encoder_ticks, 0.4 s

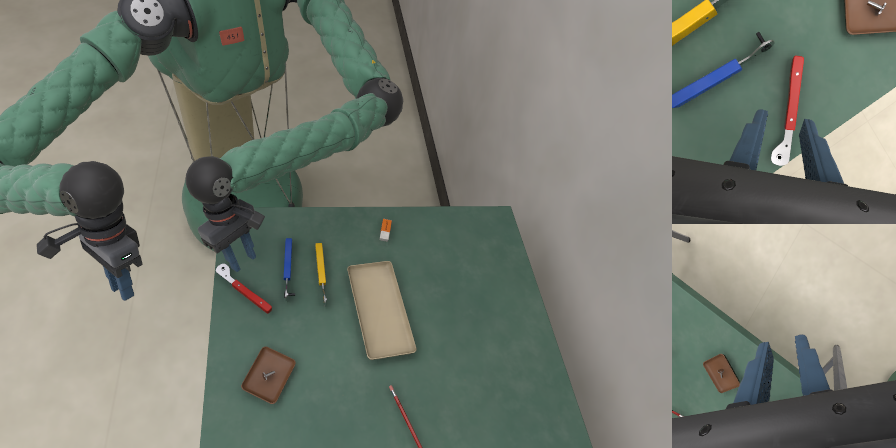R joints 56 69 -29 106 -113 110 100, 724 -607 1053, 27 -18 -95, -95 -23 -23, 24. L joints 85 -10 -78 78 -119 101 93, 742 -376 956, 35 4 -93, 18 -98 3, 34. Torso joints 553. Camera 1231 -590 1854, -41 40 -82, 60 79 8
2681,2838,1717,3256,767,3295,3182,24,3018,1933,1158,2937,694,3198,3111,34,553

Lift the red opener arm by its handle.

2689,2836,1707,3250,774,3296,3193,24,3008,1892,1138,2860,739,3189,3147,34,553
